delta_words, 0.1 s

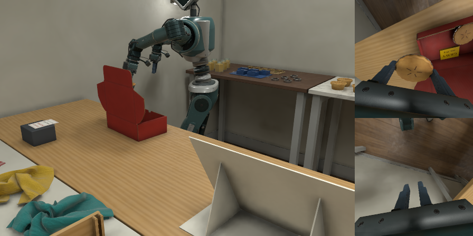R -165 417 2234, -17 98 3, -21 0 -98, 22. L -267 383 1682, -27 96 -7, 22 -1 -98, 85. Base. Camera 586, 0 32 95, 100 1 0

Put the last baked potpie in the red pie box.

R near 1 tipaway 0 L near 1 tipaway 0 close 3 B501508541
